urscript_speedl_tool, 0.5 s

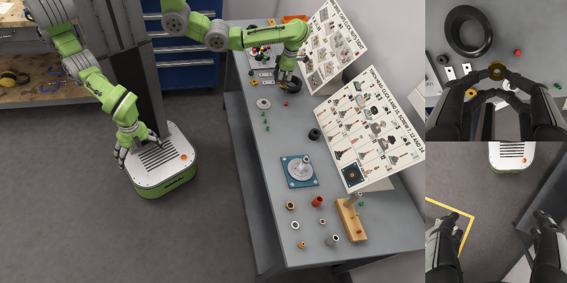R -229 787 472, 0 100 0, 83 0 56, 126, tips 18 -74 147, 18 74 147, -18 74 147, -18 -74 147. L 330 861 908, -3 100 -1, 0 -1 -100, 20, tips 19 18 146, 18 -18 146, -18 -6 142, -18 6 142. Base. Camera 1761, 2 83 55, 100 -2 0

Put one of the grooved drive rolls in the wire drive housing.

speedl(in_tool([0.000, 0.000, 0.000, 0.00, 0.00, 0.00]), a=5) # right
rq_move(0) # right
set_thumb([0.000, 0.000, 0.000]) # right
set_index([0.000, 0.000, 0.000]) # right
set_middle([0.000, 0.000, 0.000]) # right
set_ring([0.000, 0.000, 0.000]) # right
speedl(in_tool([-0.063, -0.233, -0.017, 0.00, -0.01, -0.07]), a=5) # left
rq_move(243) # left
set_thumb([0.000, 0.000, 0.000]) # left
set_index([0.000, 0.000, 0.000]) # left
set_middle([0.000, 0.000, 0.000]) # left
set_ring([0.000, 0.000, 0.000]) # left
set_base([0.000, 0.000, 0.000])
